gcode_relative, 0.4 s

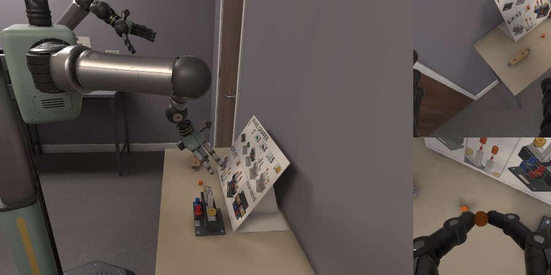R 520 -199 141, 46 0 -89, 11 -99 6, 10, tips 0 -16 145, 23 86 142, 0 12 146, -23 83 143. L 449 309 527, 61 -56 -56, -79 -48 -38, 126, tips 0 76 145, 23 -74 147, 0 -74 147, -23 -74 147. Camera 77 -1025 657, 44 80 -41, 88 -47 3

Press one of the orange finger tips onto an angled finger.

T1 G91 G1 X-33.3 Y-83.2 Z30.6 A-0.3 B-0.4 C0.5 S0.0
T1 M100 (index) 0.0 -1.9 1.2
T1 M100 (ring) 0.0 -1.1 0.4
T2 G91 G1 X-0.1 Y-0.3 Z0.1
